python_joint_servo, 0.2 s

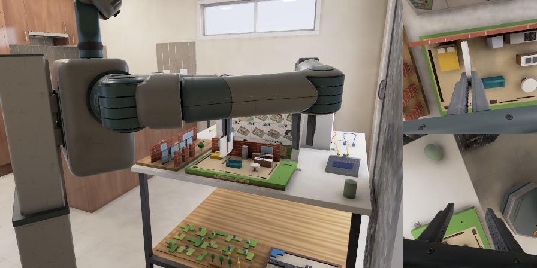R joints 92 28 -85 79 -90 96 -43, 704 -169 178, 0 0 -100, -100 -7 0, 66. L joints 87 38 -86 93 -93 92 89, 650 224 115, -1 0 -100, 56 -83 0, 7. Torso joints 686. Base. Camera -97 -874 478, 47 85 -25, 87 -49 -2
right.servo_j([1.604, 0.484, -1.480, 1.377, -1.565, 1.682, -0.742])
right.gripper.move(0.066)
left.servo_j([1.510, 0.670, -1.504, 1.631, -1.617, 1.603, 1.552])
left.gripper.move(0.007)
torso.move(0.686)
base.move(0.000, 0.000, 0.000)

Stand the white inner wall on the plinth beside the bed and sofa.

right.servo_j([1.603, 0.484, -1.481, 1.378, -1.566, 1.681, -0.741])
left.servo_j([1.488, 0.672, -1.526, 1.631, -1.639, 1.566, 1.550])
left.gripper.move(0.000)
torso.move(0.687)
